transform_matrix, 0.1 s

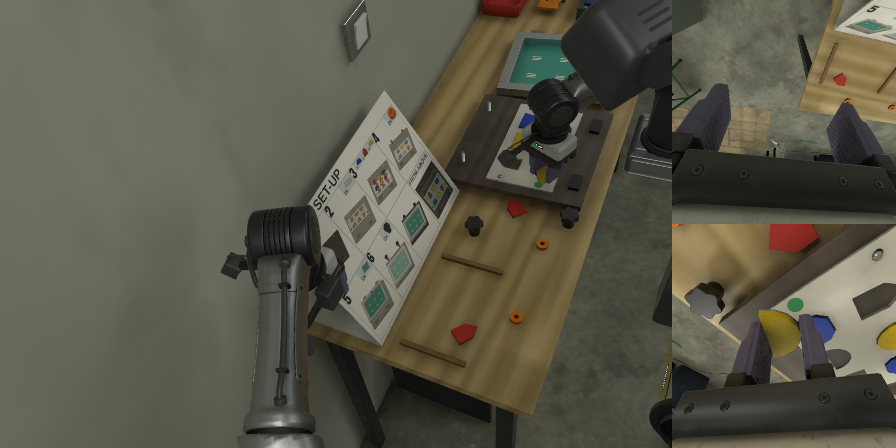R 358 -429 89, 0 0 -100, 90 -43 0, 30. L 521 160 341, 0 0 -100, 0 -100 0, 94. Base. Camera 169 467 1041, 43 -49 -75, -87 -46 -20
right matrix: 0.428 0.904 0.001 0.358 0.904 -0.428 0.005 -0.429 0.005 -0.001 -1.000 0.089; gripper: 0.030
left matrix: 1.000 0.000 0.000 0.521 0.000 -1.000 -0.001 0.160 0.000 0.001 -1.000 0.341; gripper: 0.094
base: 0.000 0.000 0.000

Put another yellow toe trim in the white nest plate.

right matrix: 0.194 0.981 -0.002 0.367 0.981 -0.194 -0.002 -0.493 -0.002 -0.002 -1.000 0.087; gripper: 0.020
left matrix: 1.000 0.000 0.000 0.521 0.000 -1.000 0.000 0.160 0.000 0.000 -1.000 0.341
